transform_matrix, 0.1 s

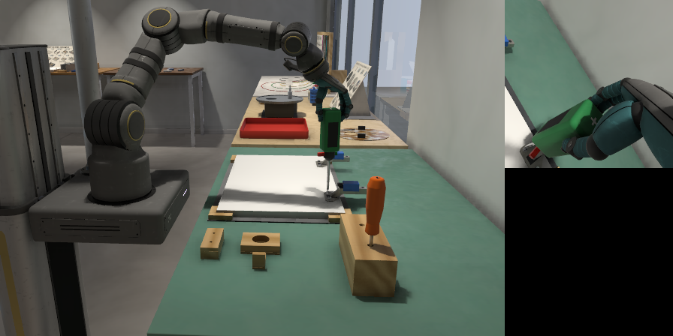R 544 187 227, -1 0 -100, 95 31 -1, 37, tips 17 13 105, 19 63 105, 5 62 105. Base. Camera 416 -900 435, -6 95 -30, 100 6 -1
matrix: -0.309 0.951 -0.006 0.544 0.951 0.309 0.000 0.187 0.002 -0.005 -1.000 0.227; gripper: 0.037; thumb: 0.017 0.013 0.105; index: 0.019 0.063 0.105; middle: 0.005 0.062 0.105
base: 0.000 0.000 0.000

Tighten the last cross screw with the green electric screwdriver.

matrix: -0.308 0.951 -0.006 0.544 0.951 0.308 0.001 0.187 0.003 -0.005 -1.000 0.228; gripper: 0.022; thumb: 0.015 0.025 0.103; index: 0.019 0.056 0.104; middle: 0.005 0.056 0.103
